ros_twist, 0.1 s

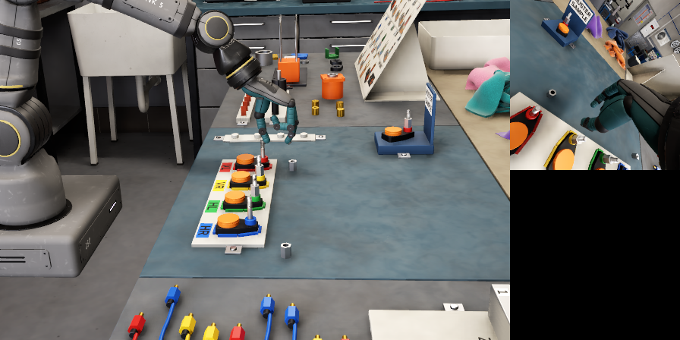R 508 66 89, -1 -1 -100, 99 -11 -1, 15, tips 13 20 105, 13 59 105, 5 36 62. Base. Camera 574 -1055 469, -9 93 -37, 100 8 -4

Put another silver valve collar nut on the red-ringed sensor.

twist: {linear: {x: 0.026, y: 0.081, z: -0.001}, angular: {x: -0.02, y: -0.01, z: 1.60}}
gripper: {position: 0.014}
thumb: {thumb_x: 0.000, thumb_y: 0.000, thumb_z: 0.000}
index: {index_x: 0.000, index_y: 0.000, index_z: 0.000}
middle: {middle_x: 0.000, middle_y: 0.000, middle_z: 0.000}
cmd_vel: {linear: {x: 0.000, y: 0.000}, angular: {z: 0.00}}
